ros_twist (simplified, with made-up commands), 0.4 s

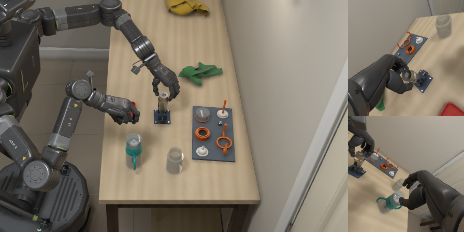R 494 -159 1067, 30 4 -95, 95 12 30, 35, tips 15 22 124, 24 72 126, 6 72 125, -10 40 66, -22 39 60. L 598 84 978, 0 1 -100, -96 27 0, 40, tips 15 -19 124, 21 -74 126, 4 -75 125, -12 -75 122, -28 -77 109. Base. Camera 719 -1328 2356, -3 69 -73, 99 12 7

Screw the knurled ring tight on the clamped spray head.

right_twist: {linear: {x: 0.001, y: -0.002, z: -0.001}, angular: {x: 0.00, y: 0.00, z: 0.00}}
right_gripper: {position: 0.035}
right_thumb: {thumb_x: 0.000, thumb_y: 0.000, thumb_z: 0.000}
right_index: {index_x: 0.000, index_y: 0.000, index_z: 0.000}
right_middle: {middle_x: 0.000, middle_y: 0.000, middle_z: 0.000}
right_ring: {ring_x: 0.000, ring_y: 0.000, ring_z: 0.000}
right_little: {little_x: 0.000, little_y: 0.000, little_z: 0.000}
left_twist: {linear: {x: 0.002, y: 0.000, z: -0.001}, angular: {x: -0.01, y: -0.01, z: 2.08}}
left_gripper: {position: 0.035}
left_thumb: {thumb_x: -0.001, thumb_y: -0.011, thumb_z: 0.000}
left_index: {index_x: 0.000, index_y: 0.010, index_z: 0.001}
left_middle: {middle_x: 0.000, middle_y: 0.006, middle_z: 0.000}
left_ring: {ring_x: 0.000, ring_y: 0.009, ring_z: 0.000}
left_little: {little_x: 0.000, little_y: 0.007, little_z: 0.000}
cmd_vel: {linear: {x: 0.000, y: 0.000}, angular: {z: 0.000}}
